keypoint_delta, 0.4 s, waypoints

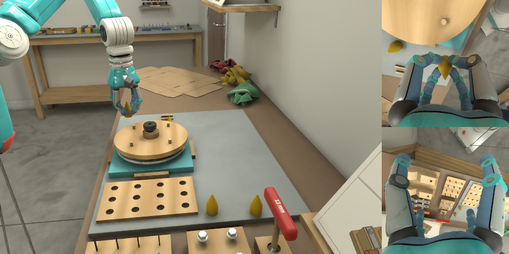R -270 104 202, 0 100 0, 40 0 92, 126, tips 0 -73 123, 72 0 123, 0 72 123, -72 0 123. L -187 325 768, 1 100 0, -40 1 -92, 19, tips 0 16 122, 16 0 122, 0 -17 122, -17 0 122. Base. Camera 425, -1 45 89, 100 2 0

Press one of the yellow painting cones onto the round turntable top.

R500500500 L524471446510499511490500486t500495498i492500496m500508497r507500497 B500500500
